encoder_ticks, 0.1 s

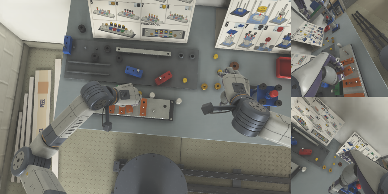R joints 93 52 -88 127 58 -83 77, 498 -162 264, 0 0 -100, 100 1 0, 96, tips 15 -12 123, 21 106 124, 4 106 125, -13 107 122, -28 104 102. L joints 27 42 -34 114 69 -77 -29, 453 145 101, 0 3 -100, -29 96 3, 10, tips 14 -33 125, 24 -55 126, 6 -60 126, -10 -42 57, -22 -41 52. Torso joints 734. Camera 325 86 1078, 16 0 -99, 9 -100 1
3104,2642,1045,3498,2709,1105,2920,96,15,-12,123,21,106,124,4,106,125,-13,107,122,-28,104,102,2359,2527,1659,3347,2834,1172,1718,10,14,-33,125,24,-55,126,6,-60,126,-10,-42,57,-22,-41,52,734

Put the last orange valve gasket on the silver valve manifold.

3104,2642,1045,3499,2709,1104,2921,96,15,-12,123,21,106,124,4,106,125,-13,107,122,-28,104,102,2379,2494,1634,3290,2892,1137,1593,0,16,-41,123,23,-52,124,7,-56,125,-10,-41,58,-21,-41,52,734
